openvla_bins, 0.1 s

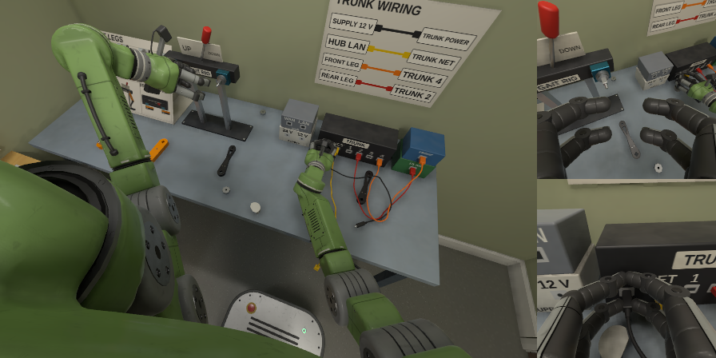R 211 -125 876, 36 -59 72, 93 31 -21, 0, tips 18 -5 145, 18 5 145, -18 12 145, -18 -10 145. L -185 -253 617, 53 -13 84, 73 58 -37, 32, tips 18 24 130, 18 -24 131, -18 -24 131, -18 23 131. Base. Camera 1489, 0 -54 -84

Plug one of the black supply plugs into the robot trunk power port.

127 129 127 125 128 128 1 128 128 128 128 128 128 128 128 128 128 128 128 128 128 128 128 128 128 64 128 128 128 128 128 128 128 128 128 128 128 128 128 128 128
